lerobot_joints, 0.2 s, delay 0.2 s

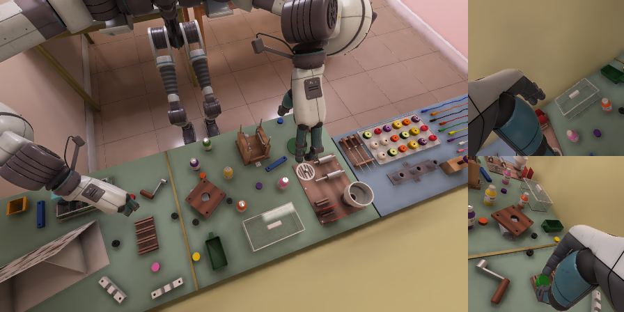R joints 126 66 -95 109 92 -49 -6, 733 -265 115, 0 -1 -100, 68 73 0, 8, tips 22 39 153, 24 79 155, 9 54 84. L joints 110 55 -51 118 63 -97 52, 723 238 299, 0 0 -100, -100 0 0, 119, tips 22 14 152, 30 -130 154, 6 -130 154. Torso joints 291. Base. Camera 957 14 767, -41 12 -91, 27 96 0
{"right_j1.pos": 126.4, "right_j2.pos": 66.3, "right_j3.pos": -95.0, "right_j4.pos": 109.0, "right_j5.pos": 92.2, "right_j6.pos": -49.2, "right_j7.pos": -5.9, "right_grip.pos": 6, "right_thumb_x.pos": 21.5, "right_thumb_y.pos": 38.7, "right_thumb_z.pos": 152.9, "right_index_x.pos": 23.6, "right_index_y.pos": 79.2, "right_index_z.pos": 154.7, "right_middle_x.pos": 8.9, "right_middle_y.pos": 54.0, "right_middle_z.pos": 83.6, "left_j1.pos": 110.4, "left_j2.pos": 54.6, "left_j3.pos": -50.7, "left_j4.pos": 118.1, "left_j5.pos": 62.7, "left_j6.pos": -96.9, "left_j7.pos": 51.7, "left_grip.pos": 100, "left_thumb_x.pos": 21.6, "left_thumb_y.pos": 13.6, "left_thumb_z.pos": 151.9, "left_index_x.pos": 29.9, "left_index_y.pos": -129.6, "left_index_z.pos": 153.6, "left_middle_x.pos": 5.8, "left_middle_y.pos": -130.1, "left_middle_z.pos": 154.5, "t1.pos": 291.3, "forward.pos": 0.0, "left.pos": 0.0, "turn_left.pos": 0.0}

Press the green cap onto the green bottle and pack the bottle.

{"right_j1.pos": 126.5, "right_j2.pos": 62.6, "right_j3.pos": -94.7, "right_j4.pos": 115.7, "right_j5.pos": 95.2, "right_j6.pos": -49.7, "right_j7.pos": -10.6, "right_grip.pos": 0, "right_thumb_x.pos": 22.5, "right_thumb_y.pos": 44.9, "right_thumb_z.pos": 151.7, "right_index_x.pos": 24.5, "right_index_y.pos": 72.8, "right_index_z.pos": 153.3, "right_middle_x.pos": 8.9, "right_middle_y.pos": 55.0, "right_middle_z.pos": 79.8, "left_j1.pos": 110.5, "left_j2.pos": 54.5, "left_j3.pos": -50.6, "left_j4.pos": 118.1, "left_j5.pos": 62.7, "left_j6.pos": -96.9, "left_j7.pos": 51.7, "left_grip.pos": 100, "left_thumb_x.pos": 21.6, "left_thumb_y.pos": 13.6, "left_thumb_z.pos": 151.9, "left_index_x.pos": 29.9, "left_index_y.pos": -129.6, "left_index_z.pos": 153.6, "left_middle_x.pos": 5.8, "left_middle_y.pos": -130.1, "left_middle_z.pos": 154.5, "t1.pos": 291.2, "forward.pos": 0.0, "left.pos": 0.0, "turn_left.pos": 0.0}
